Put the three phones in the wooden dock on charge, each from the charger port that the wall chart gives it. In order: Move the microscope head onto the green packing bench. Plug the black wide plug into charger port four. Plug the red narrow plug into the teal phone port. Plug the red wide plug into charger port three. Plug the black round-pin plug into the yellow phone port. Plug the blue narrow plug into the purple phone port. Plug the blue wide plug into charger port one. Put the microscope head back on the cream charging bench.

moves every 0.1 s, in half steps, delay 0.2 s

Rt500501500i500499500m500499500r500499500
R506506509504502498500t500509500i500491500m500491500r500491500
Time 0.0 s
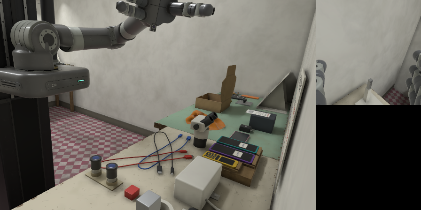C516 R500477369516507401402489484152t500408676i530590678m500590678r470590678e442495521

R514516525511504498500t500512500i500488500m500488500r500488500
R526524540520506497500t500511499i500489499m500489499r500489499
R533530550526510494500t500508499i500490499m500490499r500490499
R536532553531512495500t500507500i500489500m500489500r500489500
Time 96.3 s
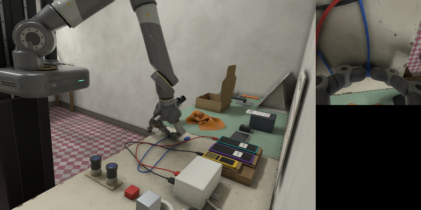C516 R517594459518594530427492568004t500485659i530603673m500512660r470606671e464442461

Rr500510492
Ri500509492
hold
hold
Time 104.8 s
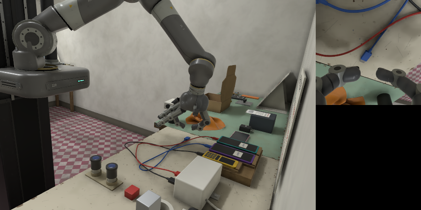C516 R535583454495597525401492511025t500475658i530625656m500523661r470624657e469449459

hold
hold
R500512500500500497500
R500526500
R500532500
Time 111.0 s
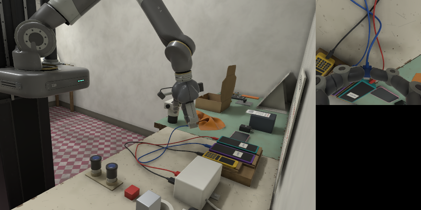C516 R532570431524597504494497600009t500481659i530626656m500513661r470626656e455434467

R466510437497552500500
R462512432497550500500
R458514424497540500500
R458520424497528500500
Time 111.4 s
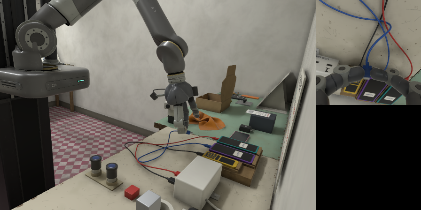C516 R525571418524597493534498594009t500481659i530626656m500513661r470626656e455436469

R474540440499514502500
R492558463
R507556480
R514544488
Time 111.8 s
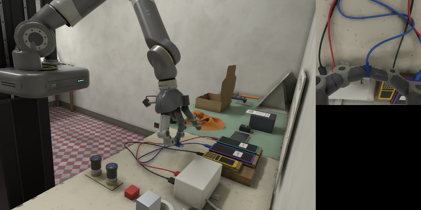C516 R517577402521597487555499584009t500481659i530626656m500513661r470626656e460439465

R518524488
R518508488
R511500495
hold
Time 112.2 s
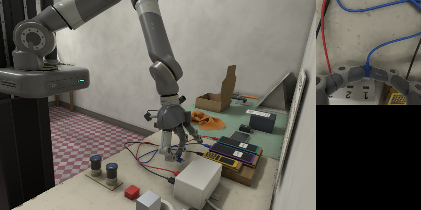C516 R519587398521597486555500584009t500481659i530626656m500513661r470626656e467445461

R500500500
hold
R501500498
R506500495500502497500
R513500492
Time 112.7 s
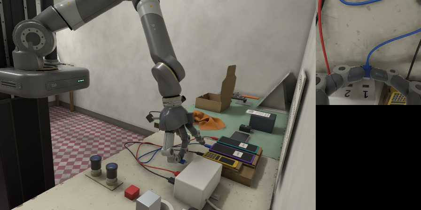C516 R521587398521597487555500584009t500481659i530626656m500513661r470626656e467446460

R516500492
R514500490
R511500491
R510498493
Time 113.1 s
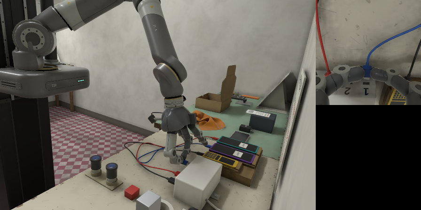C516 R523587396522597486555499583009t500481659i530626656m500513661r470626656e468447459

R509498494
R508500496
R506500495
R506500495
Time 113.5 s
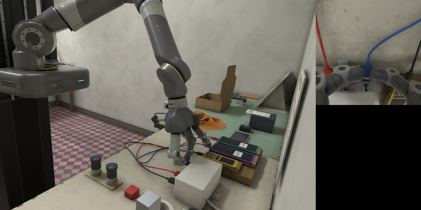C516 R525587395522597486555499583009t500481659i530626656m500513661r470626656e469449459

R510500493
R513500492
R514500490
R515500489
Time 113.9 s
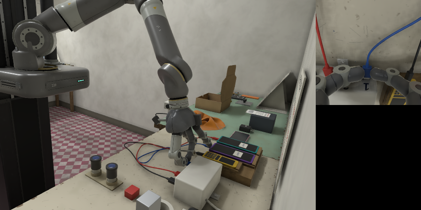C516 R526587394522597486555500583009t500481659i530626656m500513661r470626656e470449458

R518500488
R517500490
hold
hold
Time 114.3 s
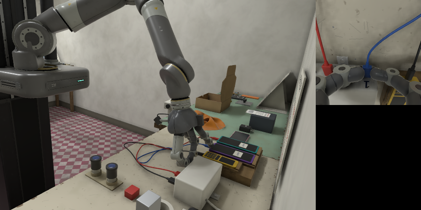C516 R527587393521597486555500583009t500481659i530626656m500513661r470626656e471450458

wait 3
R510500493
R513500492
R514500490
R517500490
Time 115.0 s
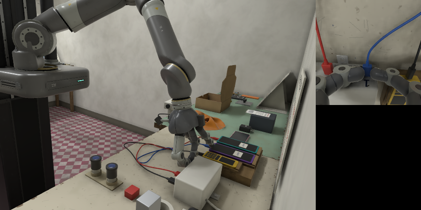C516 R528587393521597486555500583009t500481659i530626656m500513661r470626656e471450458

hold
hold
hold
R509500494t500509495m500485492
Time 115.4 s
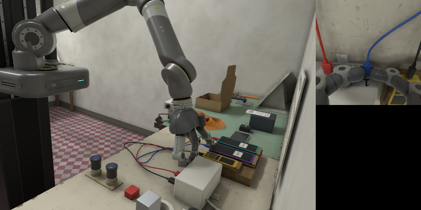C516 R528587393521597486555500583009t500481659i530626656m500513661r470626656e471451458

R505500496t500500501m500499500
R504500498t500498500m500501500
R501498498t500497500m500503500
R496482502t500495500m500505500
R494460505t500493499m500509500
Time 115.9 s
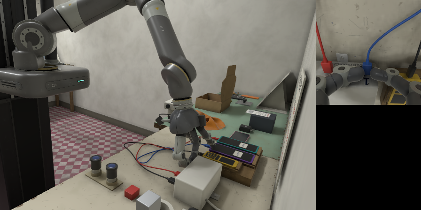C516 R529587392522597486555499583010t500480659i530626656m500513661r470626656e471450458

R493438510500498500500t500493499i500499501m500511500
R495426518500494500500m500508499r500499501
R495428531500482503500
R497436542500470503500
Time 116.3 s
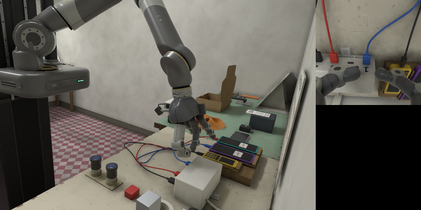C516 R528576394522597486554499584026t500474658i530626656m500523661r470626656e467445460

R500448549500466503500
R501456550500468503500
R503466544500476503500
R502474536500482500500
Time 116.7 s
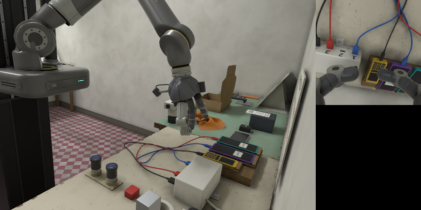C516 R527563404524597492534500594030t500472658i530625656m500526660r470625657e457435463

R501486520500490500500
hold
R500500500
hold
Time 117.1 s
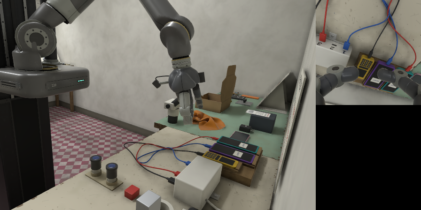C516 R528558410524597494523500597030t500472658i530625656m500526660r470625657e452431465

hold
Rt500493507i500495504m500507507r500495504
Rt500474518i500484512m500527517r500486511
Rt500453520i500473518m500550519r500475517
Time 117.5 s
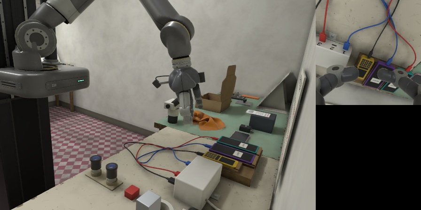C516 R528558410524597494523500597031t500472658i530625657m500526660r470625657e452431465

R500500500t500448512i500472517m500555510r500472517
Ri500479511r500478511
Rt500480498i500489505r500488505
Rt500489497m500506499
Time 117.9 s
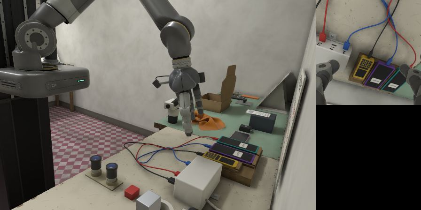C516 R528558410524597494524500597132t500424679i530598675m500580680r470598675e452431465

hold
R500498503t500501498i500495500m500496499r500495500
R499492519t500510499i500488500m500488500r500488500
R496484537500498500500t500511500i500488500m500489500r500488500
